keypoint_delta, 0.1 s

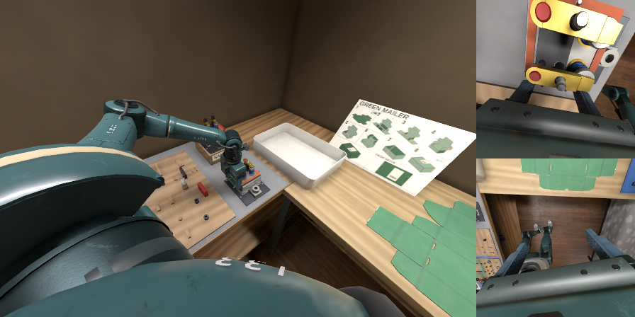R 453 89 -8, 0 100 0, 79 0 -62, 110. L -21 528 444, -1 100 0, 59 1 -80, 70. Base. Head 38 42. Camera 582, 0 67 74, 100 0 0

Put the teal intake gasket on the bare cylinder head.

R500500500 L500500501509500488491500512 B500500500 E499500
